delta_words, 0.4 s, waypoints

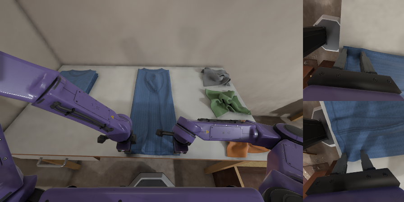R 117 572 166, -1 100 0, 3 0 100, 41. L -111 571 172, 0 100 0, 3 0 100, 41. Base. Head 0 52. Camera 1388, 0 78 62, 100 0 0

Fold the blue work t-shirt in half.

R down 3 tipaway 0 close 9 L down 2 away 1 close 9 B500500500 E500500
